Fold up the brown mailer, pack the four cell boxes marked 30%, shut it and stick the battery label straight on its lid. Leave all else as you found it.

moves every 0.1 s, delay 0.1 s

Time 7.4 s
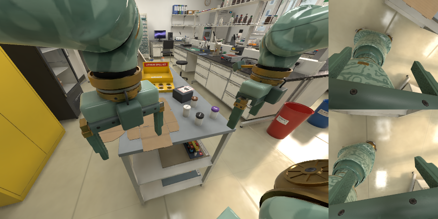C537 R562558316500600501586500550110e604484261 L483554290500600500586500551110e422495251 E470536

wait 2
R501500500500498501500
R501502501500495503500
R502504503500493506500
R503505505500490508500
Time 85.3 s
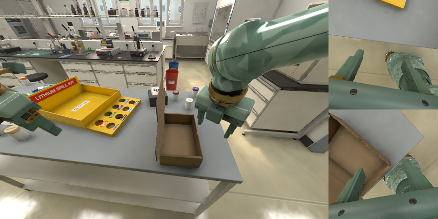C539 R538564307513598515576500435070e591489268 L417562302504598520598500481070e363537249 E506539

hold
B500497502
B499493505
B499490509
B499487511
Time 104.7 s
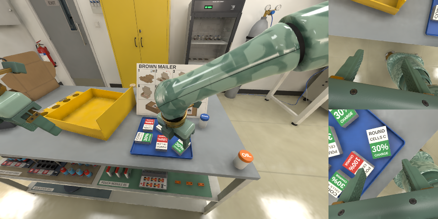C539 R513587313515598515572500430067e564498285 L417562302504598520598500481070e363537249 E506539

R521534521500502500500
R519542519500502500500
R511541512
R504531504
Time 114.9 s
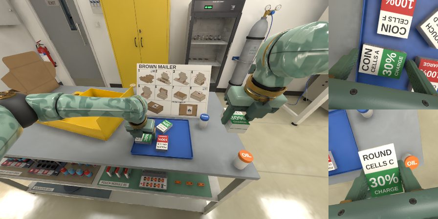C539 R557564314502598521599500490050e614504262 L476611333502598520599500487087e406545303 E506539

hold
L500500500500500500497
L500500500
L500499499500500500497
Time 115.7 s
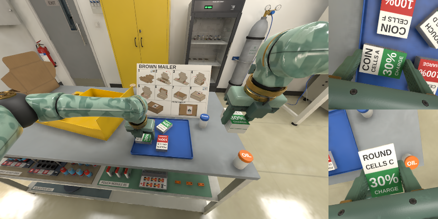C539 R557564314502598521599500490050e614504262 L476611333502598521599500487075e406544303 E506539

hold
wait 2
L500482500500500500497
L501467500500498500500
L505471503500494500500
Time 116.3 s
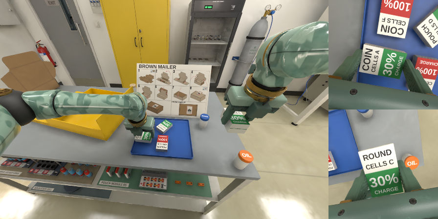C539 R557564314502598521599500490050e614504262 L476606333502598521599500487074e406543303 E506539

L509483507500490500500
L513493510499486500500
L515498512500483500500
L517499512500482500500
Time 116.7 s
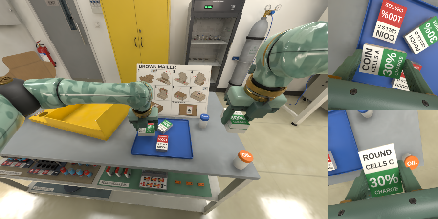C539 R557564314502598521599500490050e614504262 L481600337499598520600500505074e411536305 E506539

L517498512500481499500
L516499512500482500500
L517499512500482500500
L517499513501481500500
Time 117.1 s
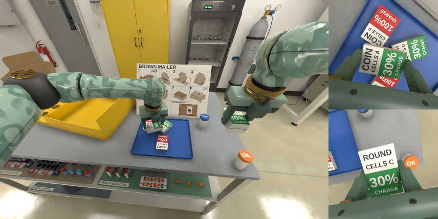C539 R557564314502598521599500490050e614504262 L488600342493598519594501533074e423533309 E506539

L516499512501481500500
L516499512500482499500
L516500512500482499500
L516502511501483500500
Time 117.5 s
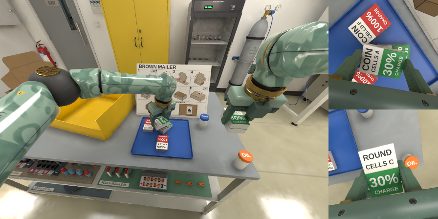C539 R557564314502598521599500490050e614504262 L495600348488598516581500559074e435532310 E506539

L515503509501485500500
L509508506500490500500
L504513503500495500500
L501512501
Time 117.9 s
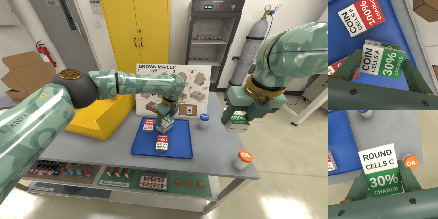C539 R557564314502598521599500490050e614504262 L500603352484598513568501574074e446533310 E506539

L500508500501500500519
L500503499
hold
hold
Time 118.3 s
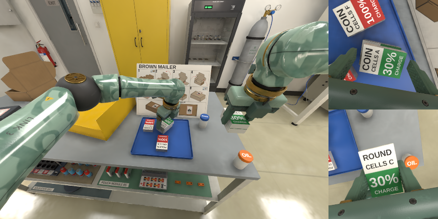C539 R557564314502598521599500490050e614504262 L501606352484598514567500574093e447536311 E506539

L499501500
L500506500
L500511500
L500511499
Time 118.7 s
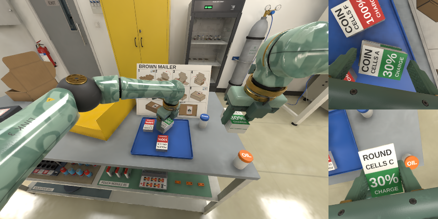C539 R557564314502598521599500490050e614504262 L501608352484598514567500574093e447537311 E506539

L500509499
L500504499
hold
hold
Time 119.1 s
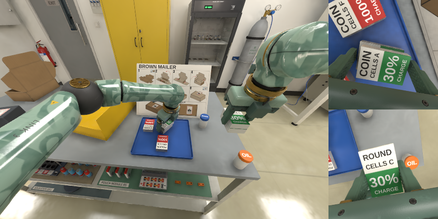C539 R557564314502598521599500490050e614504262 L501611352484598514567500574093e448539311 E506539

L499500500500500500497
hold
L500499499500500500497
L500499499
L500499499500500500497
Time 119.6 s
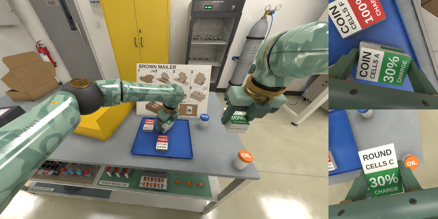C539 R557564314502598521599500490050e614504262 L501611352484598514567500574087e448539311 E506539

hold
R500499499500500500497 L500499500500500499497
hold
L500500499500500500497
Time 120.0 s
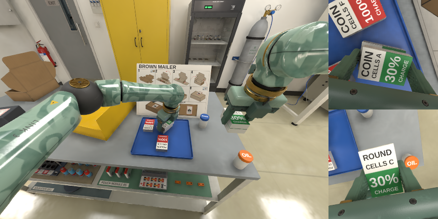C539 R557564314502598521599500490050e614504262 L501611352485598514567500574081e447539311 E506539

L500500499
L500500499500500500497
hold
L500499500500500500497
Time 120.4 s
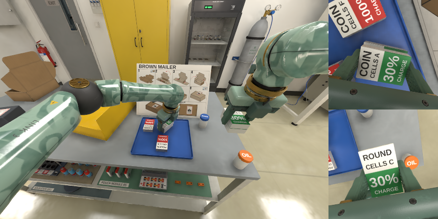C539 R557564314502598521599500490050e614504262 L501611352485598514567500574075e447539311 E506539

hold
L500499499500500500497
hold
hold
hold
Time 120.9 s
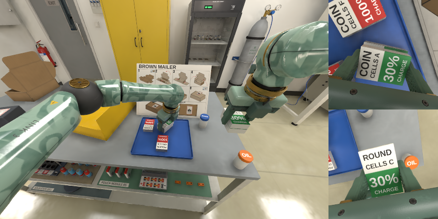C539 R557564314502598521599500490050e614504262 L501611352485598514567500574075e447539311 E506539

L500477499
L499455498500502500500
L496450492500506500500
L493457485500511500500
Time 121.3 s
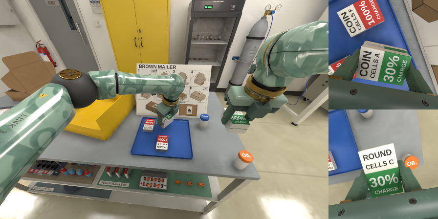C539 R557564314502598520599500490050e614504262 L500599351485598514569500572075e446533310 E506539

L491467481500515500500
L491474478500517500500
L491478477500518501500
L490479477500518501500
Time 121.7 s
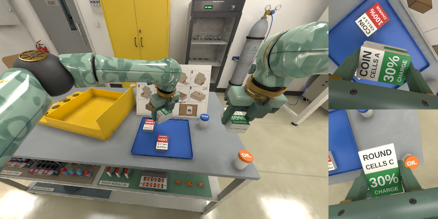C539 R557564314502598520599500490050e614504262 L497586343489598518584499554075e436524309 E506539

L490480477500518500500
L490480477499518500500
L490480477499518501500
L490480477500518500500
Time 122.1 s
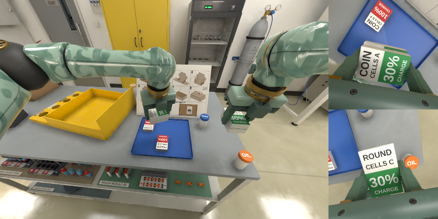C539 R557564314502598520599500490050e614504262 L493577333494598520596500529075e426519306 E506539

L491480477500518500500
L490480477500518501500
L490480476500518501500
L491482478499517500500
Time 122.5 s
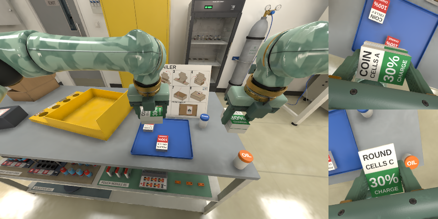C539 R557564314502598520599500490050e614504262 L488568323499598521600500502075e418515303 E506539

L495489486499510500500
L498496495
hold
hold
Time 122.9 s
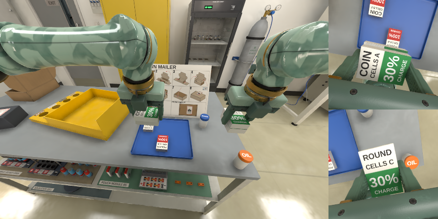C539 R557564314502598520599500490050e614504262 L487565319502598521599500490075e413514301 E506539

hold
hold
B500501500
B500502500
B500504500
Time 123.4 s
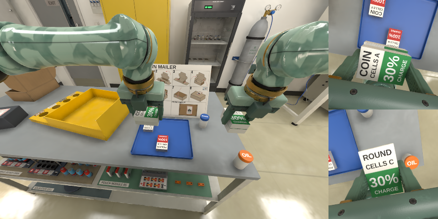C539 R557564314502598521599500490050e614504262 L487565319502598520600500490075e413513301 E506539

B500506500
B500507500
B500508500
B500509500
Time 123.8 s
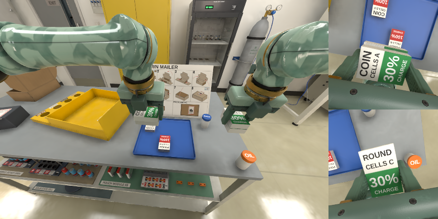C539 R557564314502598521599500490050e615504262 L487565319502598520600500490075e414513301 E506539

B500509500
B500510500
B500510500
B499510500
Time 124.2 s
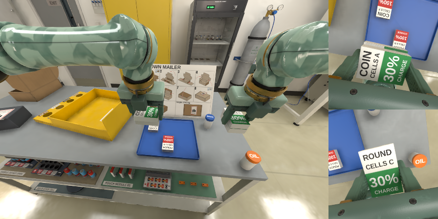C539 R557564314502598521599500490050e615504262 L487565319502598520600500490075e414513301 E506539

B499509500
B500509500
B500508500
B500507500
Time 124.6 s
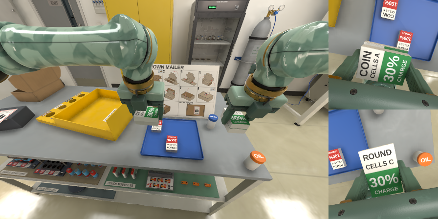C539 R557564314502598521599500490050e614504262 L487565319502598521600500490075e414514301 E506539

B500505500
B500504500
hold
hold
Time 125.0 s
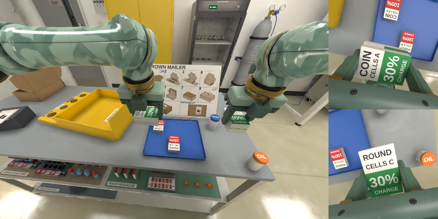C539 R557564314502598521599500490050e614504262 L487565319502598520600500490075e414514301 E506539

B500501500
B500503500
B500504500
B500506500
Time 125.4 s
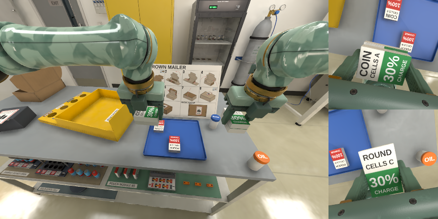C539 R557564314502598521599500490050e614504262 L487565319502598520600500490075e414514301 E506539

B500507500
B500508500
B500509500
B500510500
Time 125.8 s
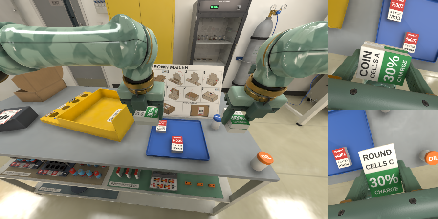C539 R557564314502598521599500490050e614504262 L487565319502598520600500490075e414513301 E506539

B500510500
B500510500
B500509500
B500509500
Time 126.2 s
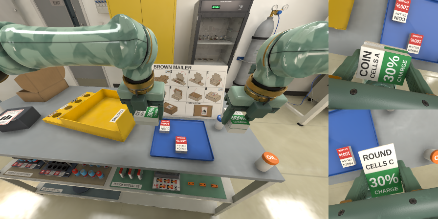C539 R557564314502598521599500490050e615504262 L487565319502598520600500490075e414513301 E506539

B499509501
B499508500
R499499499 B500506500
B500505500
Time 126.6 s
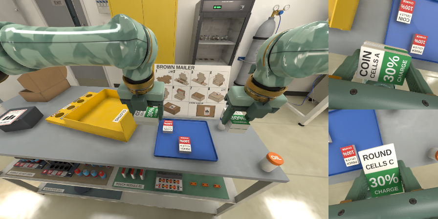C539 R557564314502598521599500490050e615504262 L487565319502598521600500490075e414514301 E506539

B500504500
hold
hold
B500501500
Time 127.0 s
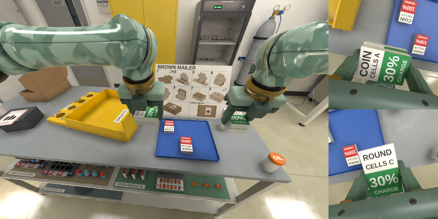C539 R557564314502598521599500490050e614504262 L487565319502598520600500490075e414514301 E506539

B500503500
B500505500
B500506500
B500507500
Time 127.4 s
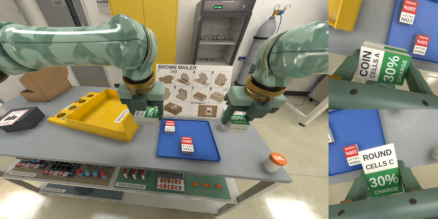C539 R557564314502598521599500490050e614504262 L487565319502598520600500490075e414513301 E506539

B500508500
B500509500
B500510500
B500510500
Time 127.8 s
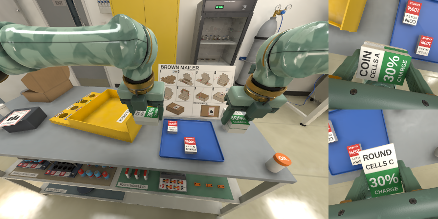C539 R557564314502598521599500490050e615504262 L487565319502598520600500490075e414513301 E506539

B500510500
B500510500
B500509500
B499508500
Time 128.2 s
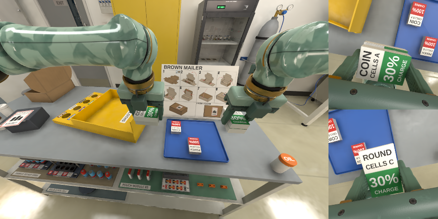C539 R557564314502598521599500490050e614504262 L487565319502598520600500490075e414513301 E506539

B499507500
B500507500
B500505501
B500503500
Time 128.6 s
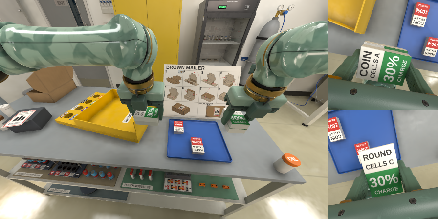C539 R557564314502598521599500490050e614504262 L487565319502598521600500490075e414514301 E506539

B500502500
hold
B500501500
B500503500
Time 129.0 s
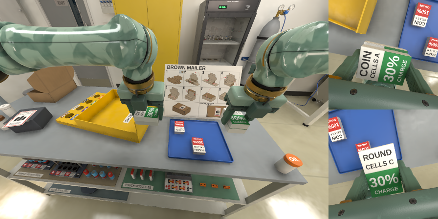C539 R557564314502598521599500490050e614504262 L487565319502598520600500490075e413514301 E506539

B500505500
B500506500
B500507500
B500508500
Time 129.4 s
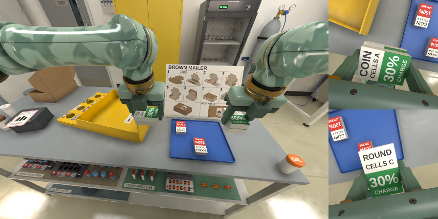C539 R557564314502598521599500490050e614504262 L487565319502598520600500490075e414514301 E506539

B500509500
B500510500
B500510500
B500510500
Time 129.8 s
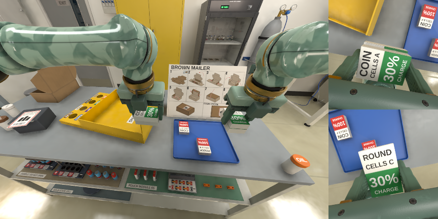C539 R557564314502598521599500490050e615504262 L487565319502598520600500490075e414513301 E506539

B500510500
B500509500
B500508500
B500508500
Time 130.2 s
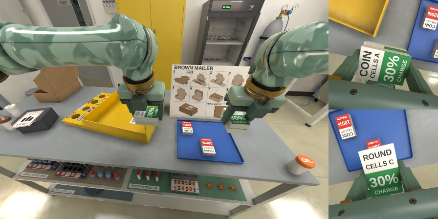C539 R557564314502598521599500490050e615504262 L487565319502598520600500490075e414513301 E506539

B500507500
B499505500
B499503500
hold
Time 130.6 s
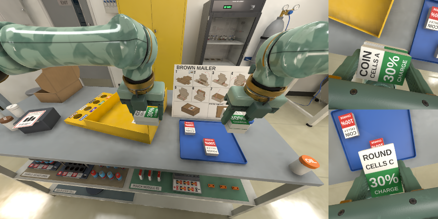C539 R557564314502598520599500490050e614504262 L487565319502598520600500490075e414513301 E506539

hold
B500502500
B500503500
B500505500
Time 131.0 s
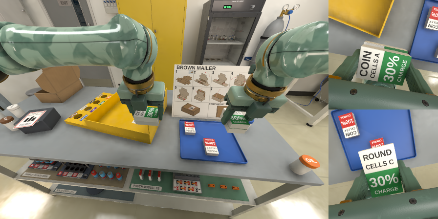C539 R557565314502598520599500490050e614504262 L487565319502598520600500490075e413514301 E506539

B500506501
B500507500
B500508500
B500510500
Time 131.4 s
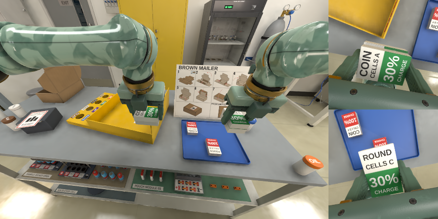C539 R557564314502598520599500490050e614504262 L487565319502598520600500490075e414513301 E506539

B500510500
B500510500
B500510500
B500510500
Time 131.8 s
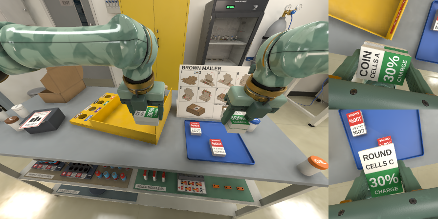C539 R557564314502598521599500490050e615504262 L487565319502598520600500490075e414513301 E506539

B500509500
B500508500
B500507500
B500506500
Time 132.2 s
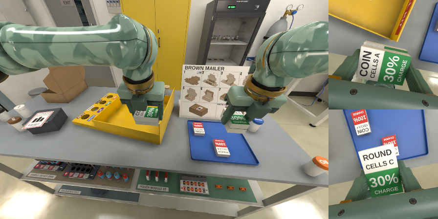C539 R557564314502598521599500490050e614504262 L487565319502598520600500490075e414513301 E506539

B500505500
B500503500
hold
B500501500
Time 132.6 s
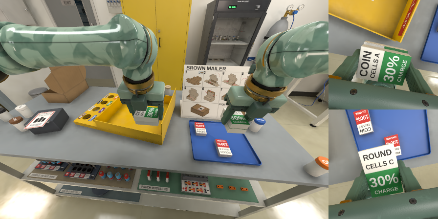C539 R557564314502598521599500490050e614504262 L487565319502598520600500490075e414513301 E506539

B500502500
B500503500
B500505500
B500507500
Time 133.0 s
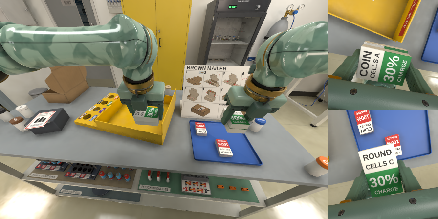C539 R557564314502598521599500490050e614504262 L487565319502598520600500490075e414513301 E506539

B500507500
B499508500
B499509500
L500499499 B500510500
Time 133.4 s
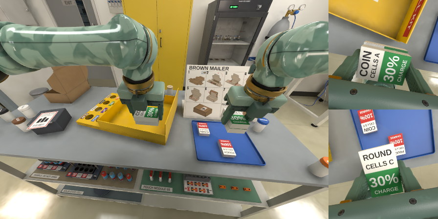C539 R557565314502598520599500490050e614504262 L487565319502598520600500490075e414513301 E506539

B500510501
B500510500
B500510500
B500509500
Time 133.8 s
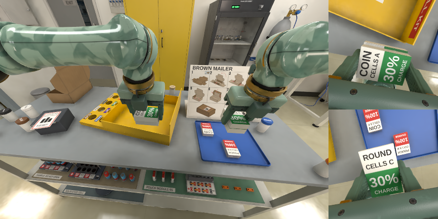C539 R557564314502598520599500490050e615504262 L487565319502598520600500490075e414513301 E506539

B500508500
B500507500
B500506500
B500505500
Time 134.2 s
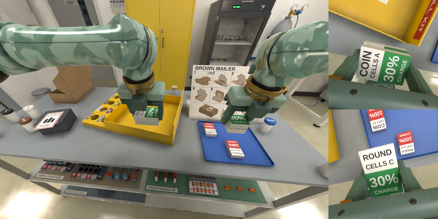C539 R557564314502598520599500490050e614504262 L487565319502598520600500490075e414513301 E506539

B500503500
hold
B500501500
B500502500
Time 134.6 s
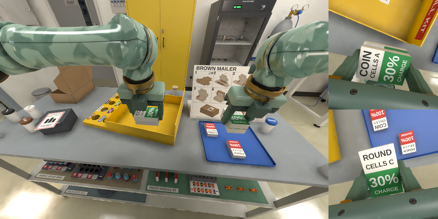C539 R557564314502598521599500490050e614504262 L487565319502598520600500490075e414513301 E506539

B500504500
B500505500
B500506500
B500507500
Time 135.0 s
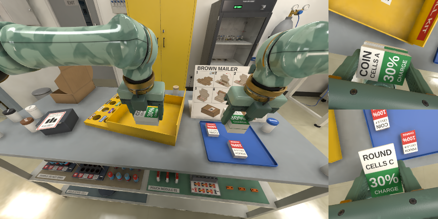C539 R557564314502598521599500490050e614504262 L487565319502598520600500490075e414513301 E506539

B500509500
B500510500
B499510500
B499509500
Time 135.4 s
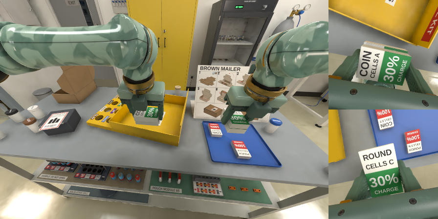C539 R557564314502598520599500490050e615504262 L487565319502598520600500490075e414513301 E506539

B500509500
B500510500
B500510500
B500508501
